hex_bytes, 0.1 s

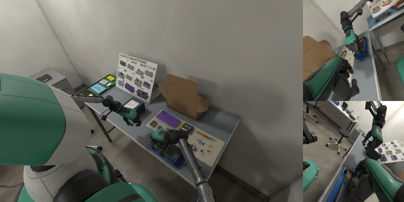R -65 731 428, -10 99 8, -76 -13 64, 10, tips 17 28 106, 18 63 108, 6 43 74, -10 40 66, -21 39 60. L -197 688 539, 12 99 -4, -95 13 28, 8, tips 17 -31 106, 18 -63 107, 6 -44 74, -10 -40 66, -21 -39 60. Base. Camera 760, -9 67 73, 99 14 0

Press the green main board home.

7FD80F8047B5804800F3F80080F7FE800800800800800800800800800800800800800800800800800800EA2800800800800800800800800800800800800800800800800800800
